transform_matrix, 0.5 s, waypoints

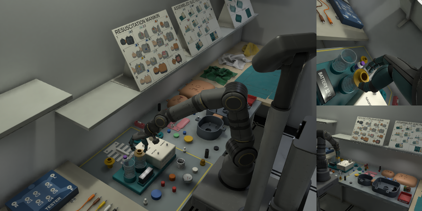R 471 159 146, 2 1 -100, 94 34 2, 39, tips 13 13 104, 20 65 106, 5 65 106. Base. Camera -160 892 1018, 48 -68 -55, -82 -58 0
matrix: -0.337 0.941 0.020 0.471 0.941 0.337 0.008 0.159 0.001 0.022 -1.000 0.146; gripper: 0.039; thumb: 0.013 0.013 0.104; index: 0.020 0.065 0.106; middle: 0.005 0.065 0.106
base: 0.000 0.000 0.000

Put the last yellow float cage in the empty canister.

matrix: -0.338 0.941 0.015 0.549 0.941 0.338 0.003 0.184 -0.002 0.015 -1.000 0.150; thumb: 0.013 0.013 0.105; index: 0.020 0.066 0.106
